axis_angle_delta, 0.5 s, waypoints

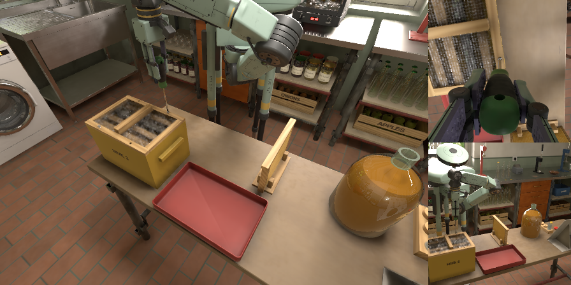R 454 -254 367, -1 -2 -100, -83 56 -1, 31. Base. Camera 1078 -5 686, -70 -9 -71, -12 99 -1

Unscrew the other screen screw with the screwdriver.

position: -0.1 0.1 0.5; rotation: 0.01 0.01 -1.00 48.5; gripper: 1.5
base: 0.0 0.0 0.0
